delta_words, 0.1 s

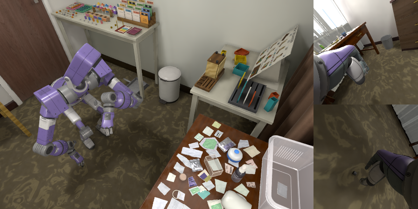R -734 1509 704, -28 95 -12, 88 21 -43, 20, tips 15 23 125, 15 74 126, 6 43 74, -10 40 66. L -330 919 612, -7 96 -26, -10 25 96, 0, tips 21 -44 80, 17 -48 124, 6 -44 74, -10 -41 66. Base. Camera 1590, -2 74 68, 100 3 0

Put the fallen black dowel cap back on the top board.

R right 2 down 13 tipnear 4 ccw 1 close 7t501506498i501491498m500500498r500500498 L right 0t500500500i500500500m500500500r500500500 B500500500
